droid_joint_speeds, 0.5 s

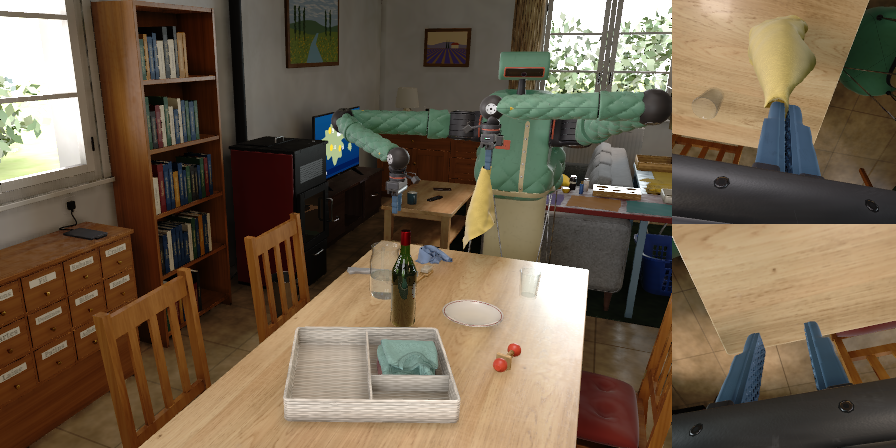R joints 100 75 -110 129 85 -80 -35, 572 -380 194, 0 0 -100, 100 0 0, 36. L joints 109 29 -94 118 106 -87 -3, 605 -27 407, 0 0 -100, -100 0 0, 2. Torso joints 702. Base. Camera 2655 320 811, -87 -40 -30, -42 91 0

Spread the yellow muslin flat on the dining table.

[-0.01, -0.02, 0.00, 0.00, 0.00, 0.00, 0.02, 0.68, -0.01, 0.04, 0.00, 0.03, -0.01, 0.00, -0.01, 1.00, 0.000, 0.000, 0.000, 0.000]
